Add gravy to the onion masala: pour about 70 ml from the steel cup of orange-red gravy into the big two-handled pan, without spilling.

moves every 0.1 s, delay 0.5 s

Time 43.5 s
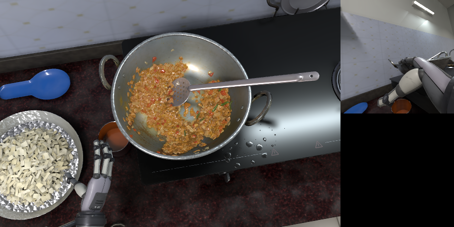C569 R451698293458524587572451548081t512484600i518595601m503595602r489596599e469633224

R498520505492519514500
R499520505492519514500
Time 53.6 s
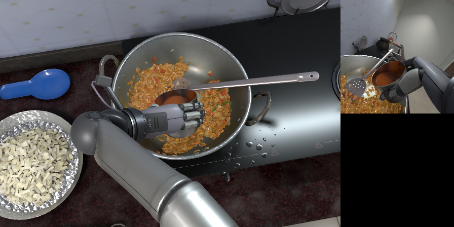C569 R504669311527586543596472497079t512493604i517587605m503582605r489581603e518618240

R499500503488500496500e482508504
R498501503489500496500t500532501i501488503r500496500
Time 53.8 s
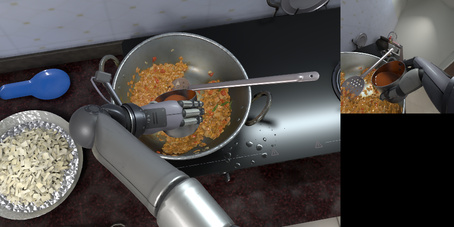C569 R504669312529589535595470499079t512493604i517587605m503582605r489581603e516619242

R498501504489500496500
R498501504489500497500
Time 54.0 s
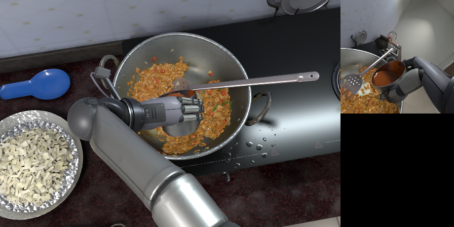C569 R504669312531591529595467502079t513493604i517587605m503582605r489581603e514621243

R499501503490500497500
R499501502491500497500
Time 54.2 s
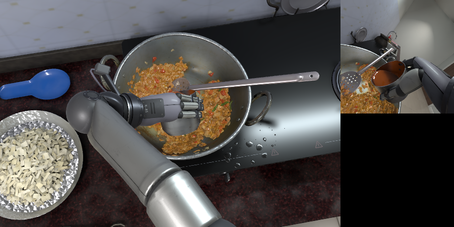C569 R504670313533592522594466504079t513493604i517587605m503582605r489581603e512622244

R499501501492500498500e488509504
R499500501494500498500
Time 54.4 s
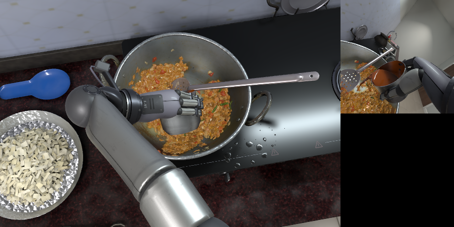C569 R503670313535592516593464506079t513493604i518587605m503582605r489581602e509624244

hold
hold
